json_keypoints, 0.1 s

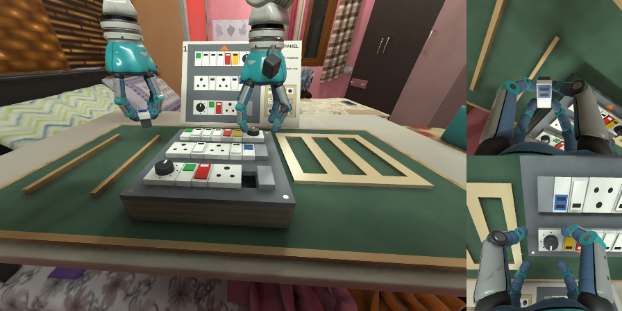R 510 51 95, 0 0 -100, 56 83 0, 69, tips 0 -41 124, 42 0 124, 0 41 124, -42 0 124. L 467 298 108, -1 2 -100, 100 -1 -1, 29, tips 0 21 122, 21 0 122, 0 -22 122, -21 0 122. Camera 165 22 208, 84 21 -50, 24 -97 0
{"right": {"points": [509.8, 50.4, 214.9, 485.7, 13.9, 94.7, 535.0, 87.5, 95.1], "thumb": [0.0, -41.0, 123.6], "index": [42.2, 0.0, 123.6], "middle": [0.0, 41.0, 123.7], "ring": [-41.7, 0.0, 123.8]}, "left": {"points": [467.3, 295.6, 228.0, 491.4, 297.3, 107.9, 441.9, 298.0, 108.2], "thumb": [0.0, 21.3, 122.1], "index": [21.3, 0.0, 122.1], "middle": [0.0, -21.6, 122.1], "ring": [-21.2, 0.0, 122.2]}}

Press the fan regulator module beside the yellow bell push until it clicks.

{"right": {"points": [524.5, 3.4, 216.5, 503.5, -28.1, 96.3, 546.6, 36.0, 96.8], "thumb": [0.0, -34.9, 122.6], "index": [35.5, 0.0, 122.7], "middle": [0.0, 35.3, 122.8], "ring": [-35.4, 0.0, 122.8]}, "left": {"points": [446.3, 245.7, 227.7, 463.0, 244.7, 107.7, 428.8, 249.6, 107.8], "thumb": [0.0, 11.8, 117.6], "index": [6.8, 0.0, 115.4], "middle": [0.0, -7.4, 115.6], "ring": [-6.8, 0.0, 115.5]}}
